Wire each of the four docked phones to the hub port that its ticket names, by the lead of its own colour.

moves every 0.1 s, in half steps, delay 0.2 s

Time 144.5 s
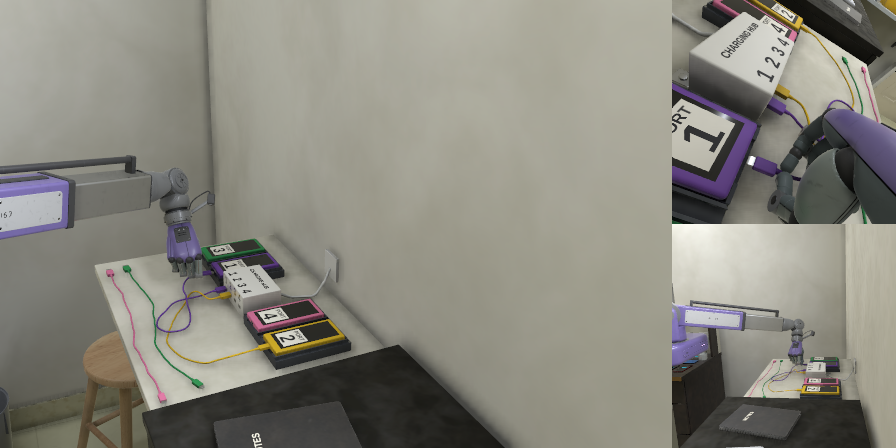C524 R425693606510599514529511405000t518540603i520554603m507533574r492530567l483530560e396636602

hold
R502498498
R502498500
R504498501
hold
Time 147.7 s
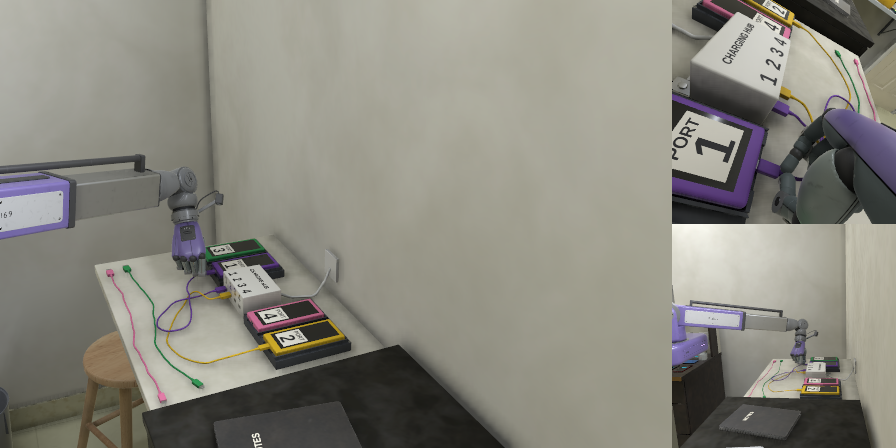C524 R428693607512598513519511402000t515541603i520553603m507532570r492529564l483530557e400636606

R506500499502498500500
hold
R508498499500496500500
R508498499500494500500
R508498499500494500500
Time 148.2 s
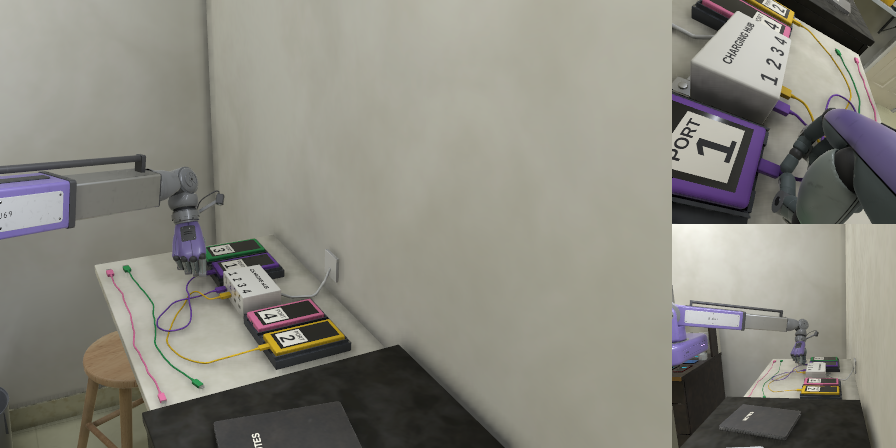C524 R428693608512598514519511402000t515541603i520553603m507532570r492529564l483530557e401636606

R510500500500494500500
hold
hold
hold
R504500501t504508494i502492494m500500501r500500501l500500501
R500500498t503501499i500499498m500500503r500501506l500500505
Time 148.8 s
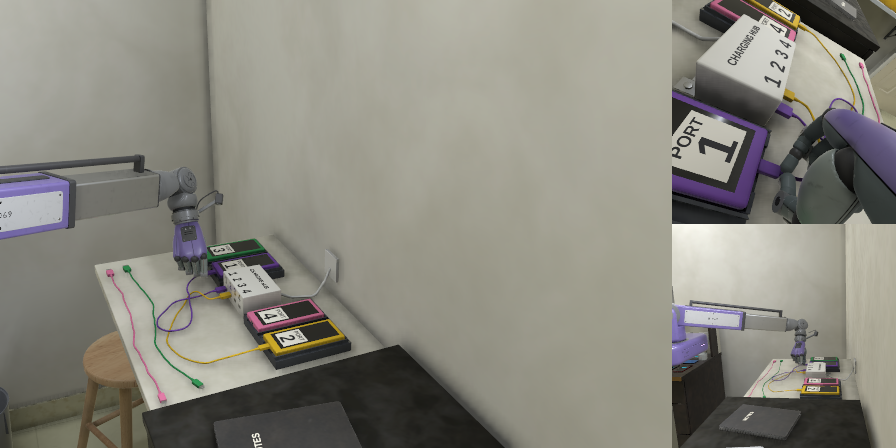C524 R428693607511598514523511403000t515541603i520553603m507532570r492529564l483530557e400636605

R498500498t503494500i499508501m499502509r500501507l500501511
Rt502491501i498511502m499504515r499502512l500501508
Rt502490501i498512503
R500494498t501491502i499506502l501501502
R495476495t501497501i500501501l500501505
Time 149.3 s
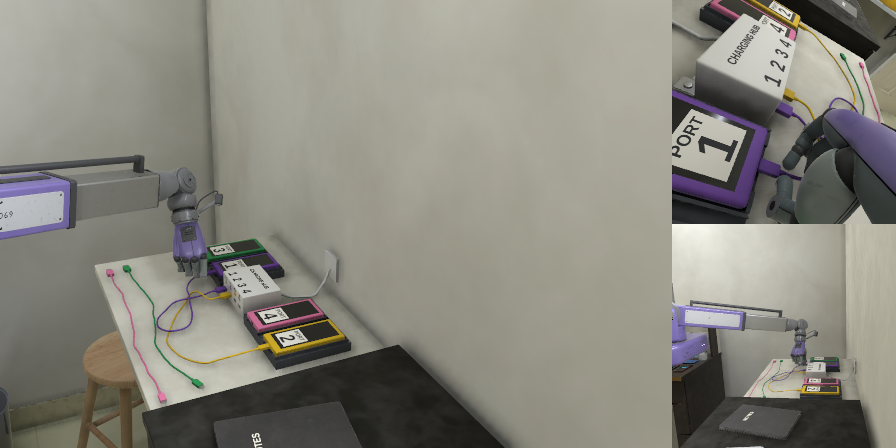C524 R428693607511598514523511403000t516535603i519561604m506535581r492530574l482531566e400636605

R492458487500502500500t500502500i500498500m500500502r500501501l500501505
R494454463500512500500t500503498m500500501l500501503
R498462435498522502500t500506498i500496498m500499498r500500498l501500499
R504478410497532504500t500501500i500499500m500501500r500500499l500501501
R509488394497538504500t500502500i500497499m500500499r500499499l500500501
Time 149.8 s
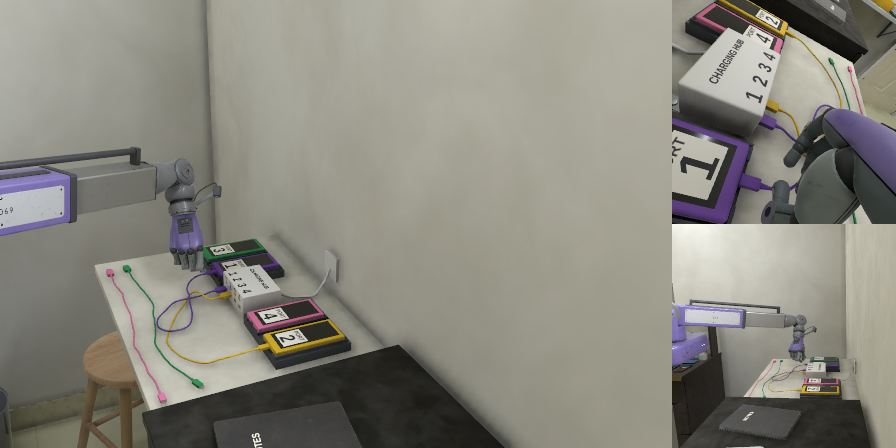C524 R427686603512598513518511402002t517532604i518563605m506536587r491532578l482532570e399631602

R512492388497542504500t500499501i500501501m500501502r500500501
R512492388497542504500m500500501
R514494387495542503500
R512494388495542503500
R512494388497542504500r500500499
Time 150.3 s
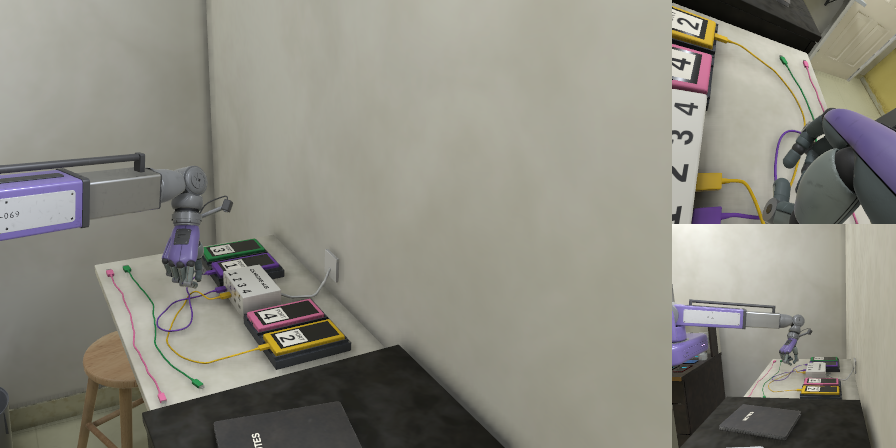C524 R430683576512599507484509402001t518534604i518562605m506536587r491532579l482532570e407628583

R512494386497542504500
R514494387497540504500
R514496389497540504500
R514502389499542504500
R512510386499542504500
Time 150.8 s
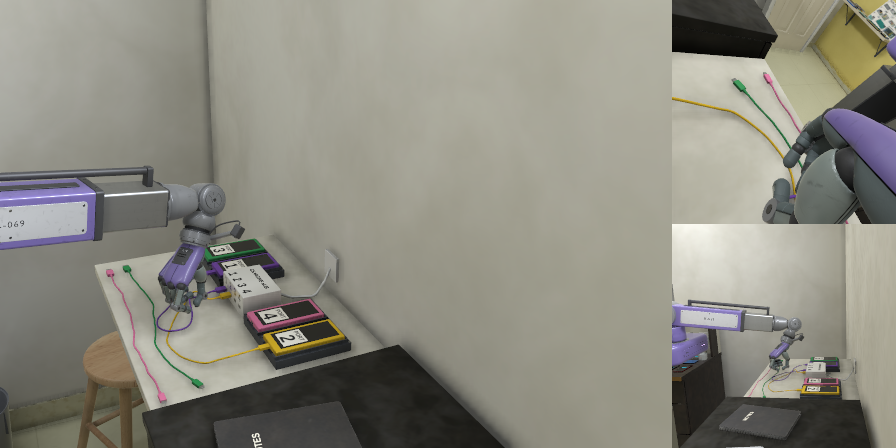C524 R433682547511599501449507414001t517533604i518562605m506536587r491532578l482532570e418627559

R512522388499540504500
R512530397499536504500
R509530420499528504500
R507524442498522502500
R503512470
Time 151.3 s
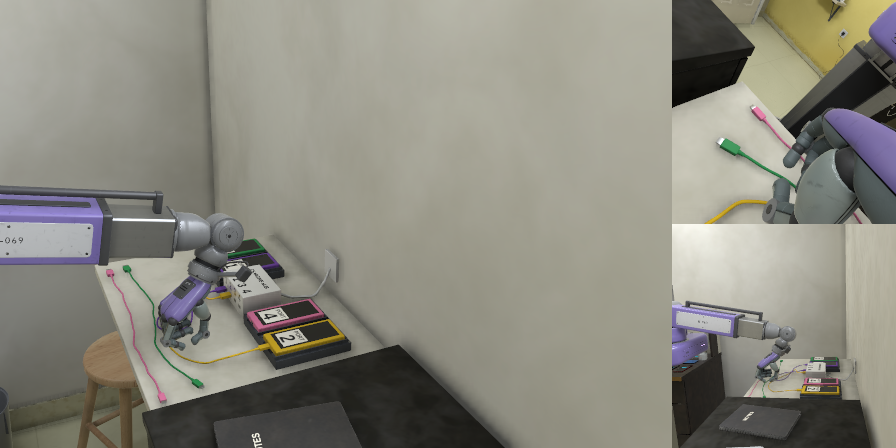C524 R436687520507600499423505437001t517533604i518562605m506536587r491532578l482532570e429631533

hold
R498500498500500500500
hold
hold
R505510493500496500500t500501500i500499500
R510522485500492500500
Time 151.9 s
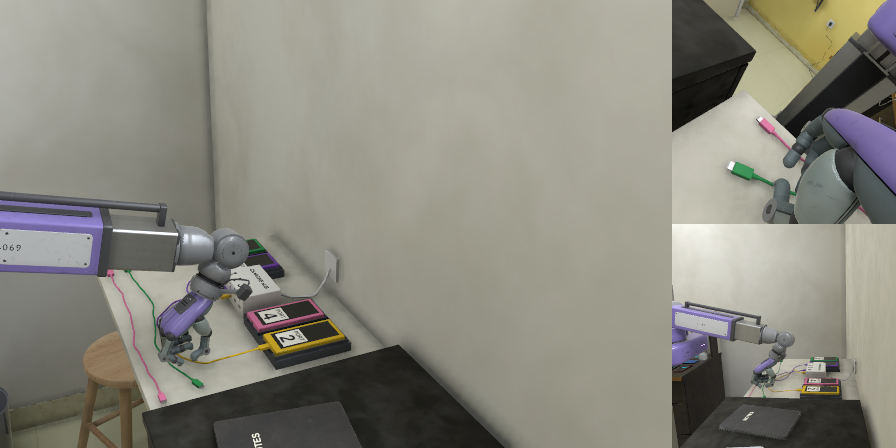C524 R437690514506600498418504442001t517533604i518562605m506536587r491532578l482532570e431634525

R508530485500492500500
R506530489500494500500
R503526494
R501522496
R498516498
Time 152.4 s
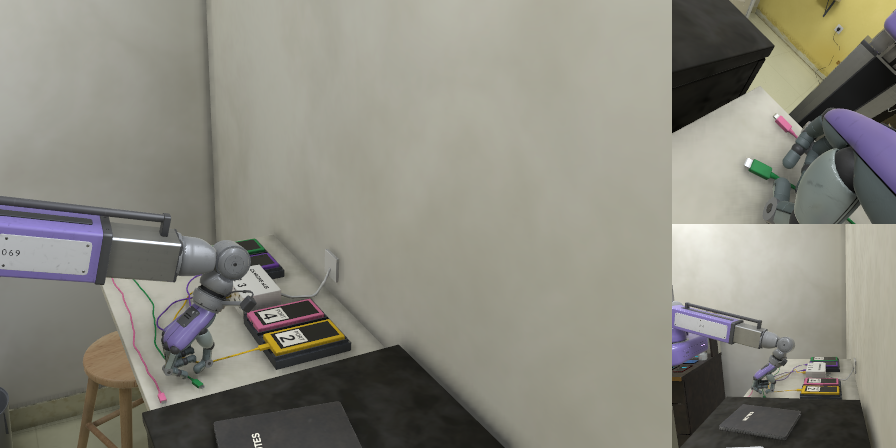C524 R438696512506600498421503438000t518534604i519562605m506536587r491532578l482532570e432638524

R498512498
hold
R502508500t500501500i500499501
Rt500504500i500497500
hold
Rt500504501i500497501
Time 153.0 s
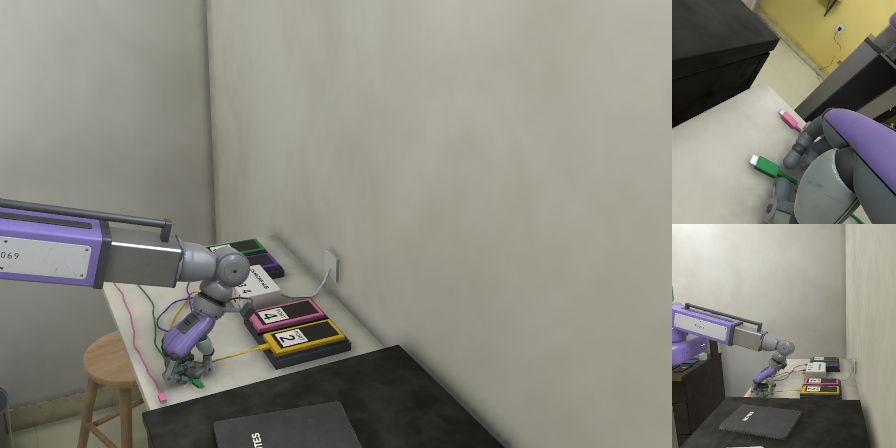C524 R438699512506600498421503438000t518534604i519560603m506536587r491532578l482532570e432641524

Ri500497501
Rt500503501i500497500
Rt500503501i500497500
Rt500503501
Rt501500500i500499500
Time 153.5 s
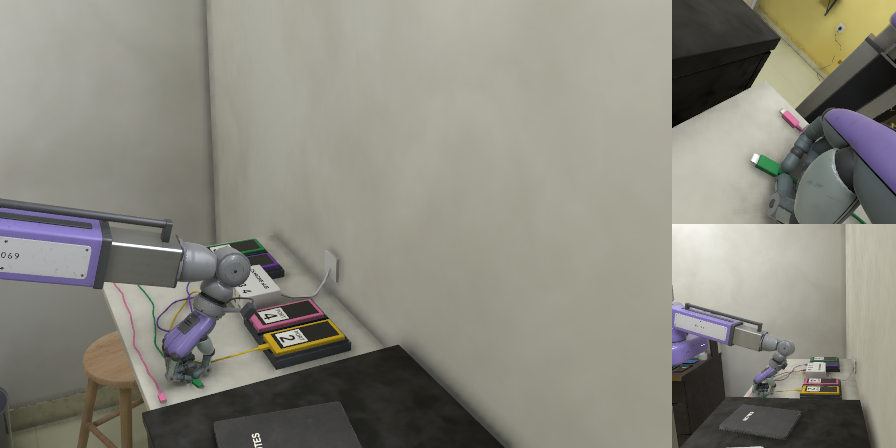C524 R439699512506600498421504438000t517538603i519555602m506536587r491532578l482532570e433641524

Rt501502499i501497498m500499497r500499497l501500498
Ri501496498m500498496r500499496l501500497
Rm500498496r500499496l501499497
Rt500503500m500498496r500499496l501500497
Rm500499496r500499496l501500497
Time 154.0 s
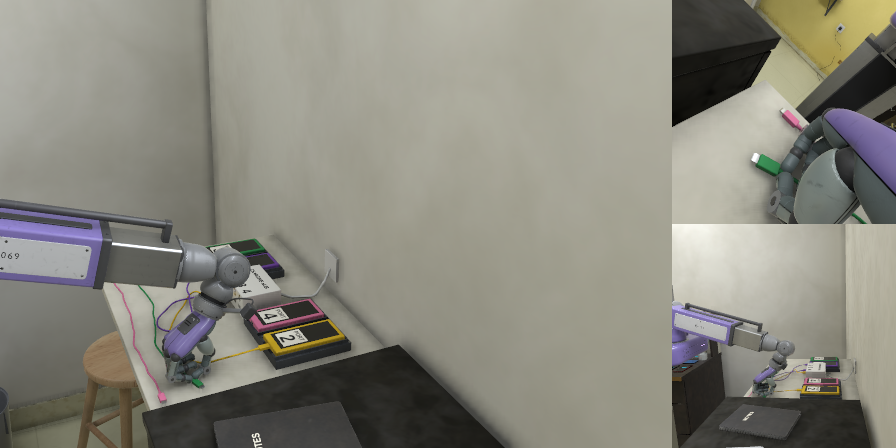C524 R438699512506600498421504438000t518539602i520554602m506536585r491531577l482532569e433642524

hold
Rm500500498r500499496
hold
hold
R500496498
R500486498
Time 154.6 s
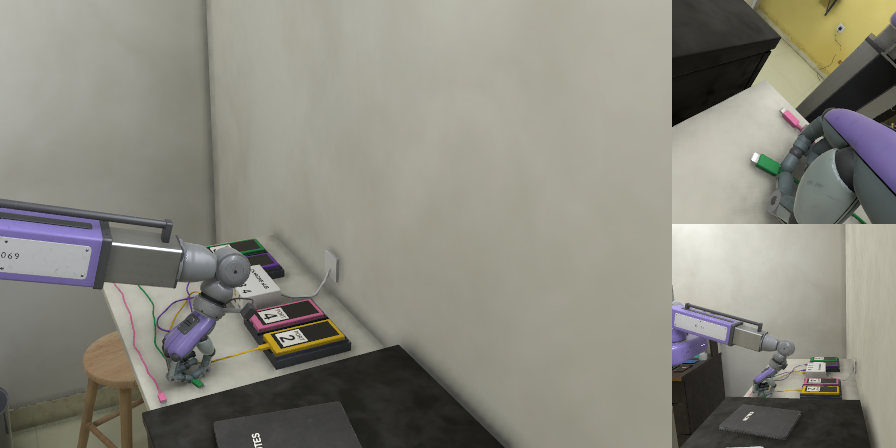C524 R439699512506600498421504438000t518540602i520554602m506534579r492530572l483531564e433641524

R500470500m500500499l501500500
R500454500500498500500t500504498i500497498r500500498
R501442504500490498500t501505498i501496498m500500498r500500497l501500499
R504434511498480498500t501505497m500499497r500500497l501500499
R507428517498470498500t501506497i501495497m500499497r500500496l501500498
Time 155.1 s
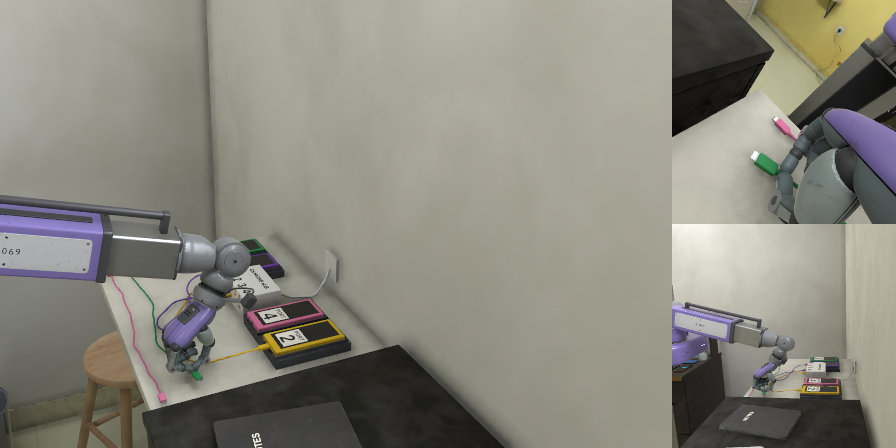C524 R439692512506600498422504437000t517540603i520552602m506534578r492529571l483531563e432637524

R509422522498464498500t501507496i500494496m500499496l501500498
R508428526499460496500t501507496i500494496m500500496r500500496l501500498
R507438530501460496500r500500496l501500498
R505448535500460498500m500500497r500500496l501500498
R502458539500460498500t501507496r500500496
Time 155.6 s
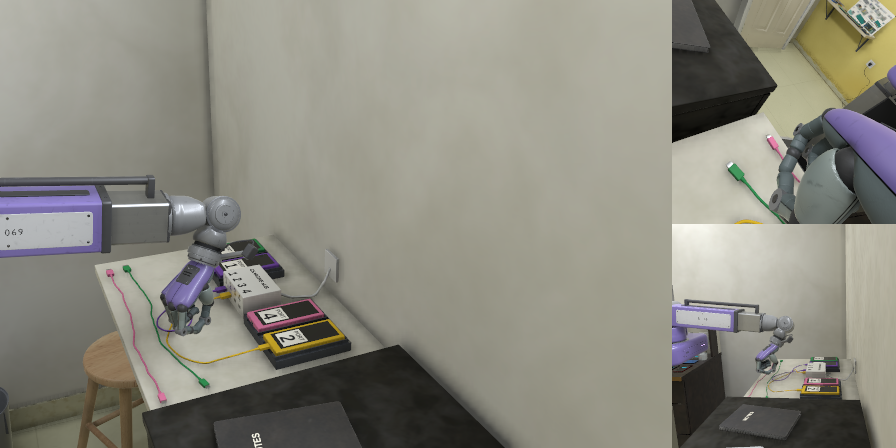C524 R441674517509600499443505418000t517541603i521551601m507533573r492529567l483531560e427622531

R499468542500458498500l500500499
R497476544500460498500m500500499
R496480548500460498500t501503499i499498499m501499497r499499497l500500497
R496484550500460498500t501500500i499500500m501500500r499500499l501500501
R496488548502460498500m500500504r499501502l501500504
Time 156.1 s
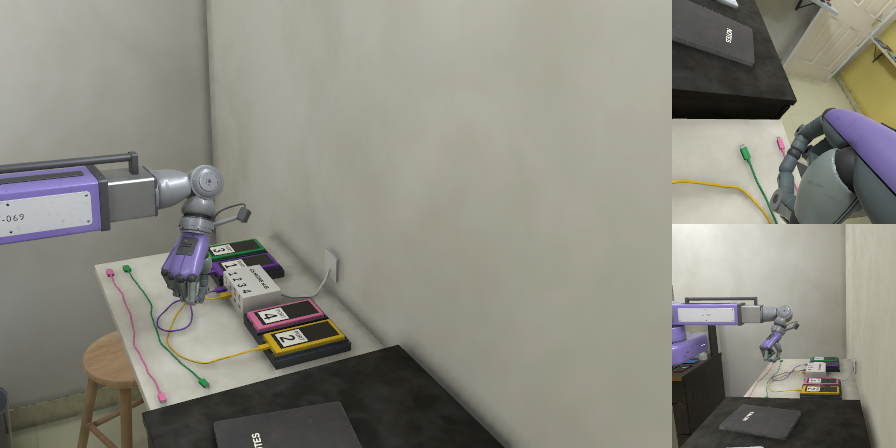C524 R441665528510599503476505403000t517542603i521551601m507533571r493529564l483531557e419614540

R496490548502462498500i501500499m499501506r500501504l501500506
R494490552502460498500m499501506r500501504l501500506
R492490553502460498500m500501504r500500503
R489490555502460498500m500500503
R489490557502460500500m500500502
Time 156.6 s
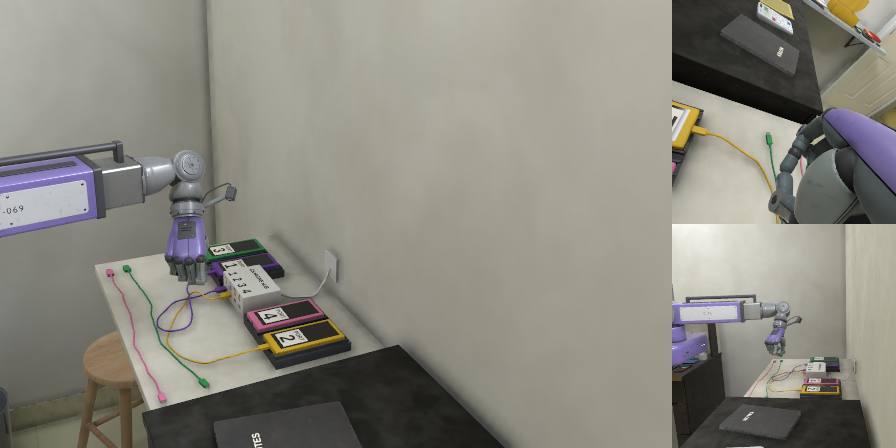C524 R440663542509599507511506401000t517540603i521552601m506533575r492530568l483531561e410611549

R484492562502460500500l500501502
R481494566502460500500
R475496569502460498500t500502499i499499500
R470496574500460498500l501500501
R465496578500460500500i500498500
